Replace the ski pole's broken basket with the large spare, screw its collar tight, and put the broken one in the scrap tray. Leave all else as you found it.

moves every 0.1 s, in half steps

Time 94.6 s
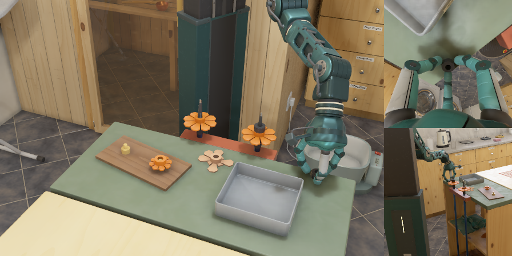C534 R576667454500600500515500599030t500478653i521512652m479512652e562592533

Rt500505500i496498500m504498500
Rt500505500i496498500m504498500
Rt500501500i499500500m501500500
Rt500509496i489494495m511494495
Rt500517491i479488487m521488487
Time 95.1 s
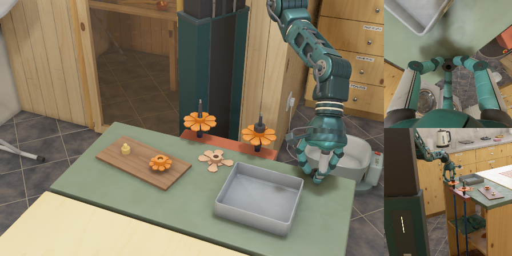C534 R576667454500600500515500599024t500481653i518511653m481511653e562592533

R502498499t500523486i472484480m528484480
R502478499t500522487i473484481
R500452500500502500500t500521488m527484482
R492428500496506499500
R483414499489512499500
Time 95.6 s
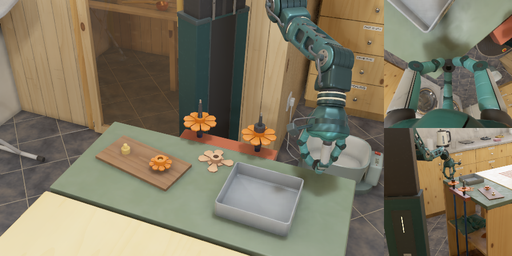C534 R576659454500600499516501599020t500484651i516510651m483510652e562594535

R466422500479514500500
R449438499469512501500
R441452499463512503500
R439458498463512501500
R439460498462510499500
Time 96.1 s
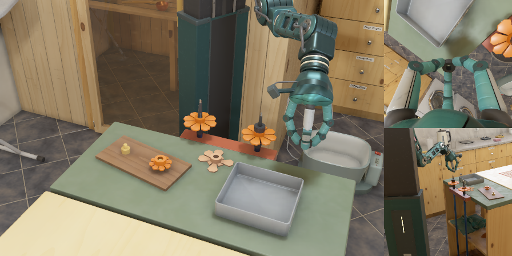C534 R565644453498597476526524594020t500484651i516510651m483510652e556601549

R441460497462510499500
R441460497462510499500
R441462497462510499500
R441462497461510497500
R445464498461508497500
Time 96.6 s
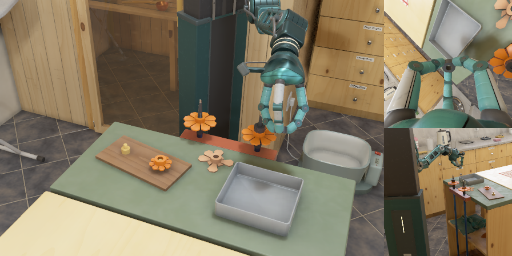C534 R548632451496582443535555576020t500484651i516510651m483510652e551605562

R453470498468506497500
R466478498479504498500t500520489i473486482m528485481
R482488497487504500500
R493496498i473486482m528485481
R500500500i473486482m528485481
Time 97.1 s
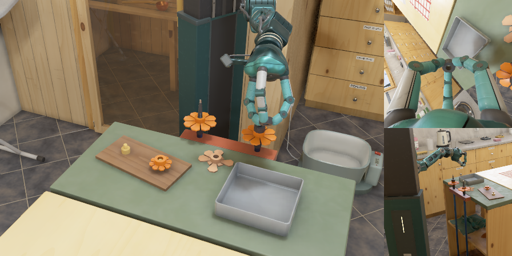C534 R541627450495571429539567564020t500484651i516510651m483510651e550606568

Ri473486482m528485481
Ri473486482m528485481
Ri473486482m528485481 B493500500
Ri473486482m528485481 B481500500
Ri473486482m528485481 B466500500
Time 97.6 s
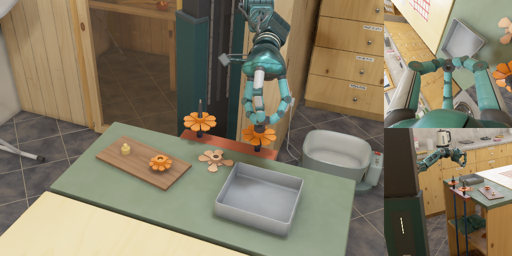C534 R539627453494571430539566564020t500484651i516510651m483510651e548606570

Ri473486482m528485481 B454500500
Ri473486482m528485481 B444500500
Ri473486482m528485481 B437500501
Ri473486482m528485481 B434500501
Ri472487482m528485481 B436500501
